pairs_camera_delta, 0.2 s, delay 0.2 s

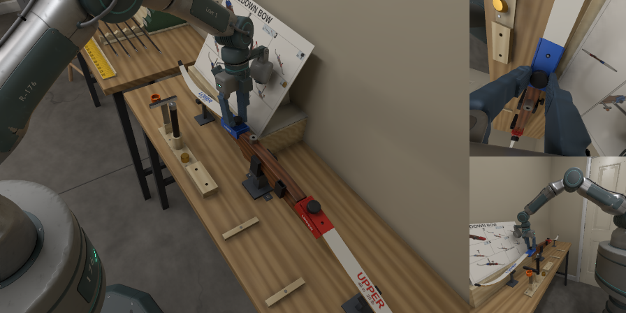R 18 -113 996, 8 77 63, 80 -43 42, 30. Base. Camera 843, 3 -65 -76

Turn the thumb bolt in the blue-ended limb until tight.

position x=+2 y=+8 z=-11 rotation rx=+4.2 ry=+42.3 rz=+34.2 grip=-30 | base forward=+0 left=+0 turn_left=+0.0
